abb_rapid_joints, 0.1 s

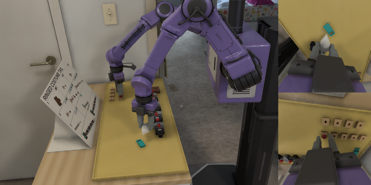R joints 118 12 35 76 -26 -67 30, 585 -137 842, 0 0 -100, 40 -91 0, 27. L joints 152 0 7 123 3 -34 90, 421 202 861, 0 -1 -100, 94 -35 1, 35. Torso joints 686. Base. Camera 328 1081 1500, 11 -87 -48, -99 -8 -8
T_ROB_R: MoveAbsJ [117.7,12.1,34.8,75.9,-25.7,-67.2,30.2], vmax, fine, tool0;
T_ROB_R: g_MoveTo 26.8;
T_ROB_L: MoveAbsJ [152.2,0.0,7.4,122.5,2.6,-34.5,90.2], vmax, fine, tool0;
T_ROB_L: g_MoveTo 34.5;
Set_torso [685.7];
Set_base [0.0,0.0,0.0];

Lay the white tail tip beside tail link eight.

T_ROB_R: MoveAbsJ [117.7,12.1,34.8,75.8,-25.8,-67.2,30.1], vmax, fine, tool0;
T_ROB_L: MoveAbsJ [156.6,-1.6,0.8,134.6,9.7,-25.6,100.2], vmax, fine, tool0;
T_ROB_L: g_MoveTo 21.8;
